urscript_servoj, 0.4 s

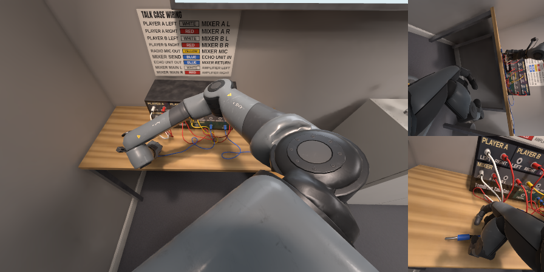R joints 73 32 -91 88 -140 77 -33, 561 -22 832, 26 27 -93, 58 -81 -7, 13, tips 17 26 108, 26 67 109, 6 44 75, -13 41 67. L joints -49 35 -40 78 -9 63 118, 84 144 738, 21 -96 20, -87 -9 49, 12, tips 17 -26 108, 26 -66 109, 6 -44 75, -13 -40 67. Torso joints 695. Base. Head -35 52. Camera 111 -43 1442, 50 -36 -79, -58 -82 0
servoj([1.2754, 0.5620, -1.5913, 1.5279, -2.4441, 1.3507, -0.5722]) # right
rq_move(221) # right
set_thumb([0.017, 0.026, 0.108]) # right
set_index([0.026, 0.067, 0.109]) # right
set_middle([0.006, 0.044, 0.075]) # right
set_ring([-0.013, 0.041, 0.067]) # right
servoj([-0.8530, 0.6072, -0.6997, 1.3564, -0.1525, 1.0973, 2.0552]) # left
rq_move(223) # left
set_thumb([0.017, -0.026, 0.108]) # left
set_index([0.026, -0.066, 0.109]) # left
set_middle([0.006, -0.044, 0.075]) # left
set_ring([-0.013, -0.040, 0.067]) # left
set_torso([0.695])
set_base([0.000, 0.000, 0.0000])
set_head([-0.6164, 0.9089])

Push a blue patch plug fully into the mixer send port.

servoj([1.2627, 0.5419, -1.5990, 1.5002, -2.4572, 1.3352, -0.5709]) # right
set_thumb([0.018, 0.025, 0.108]) # right
set_index([0.025, 0.066, 0.109]) # right
set_ring([-0.013, 0.041, 0.066]) # right
rq_move(222) # left
set_thumb([0.017, -0.026, 0.107]) # left
set_index([0.026, -0.067, 0.109]) # left
set_base([0.000, 0.000, -0.0002])
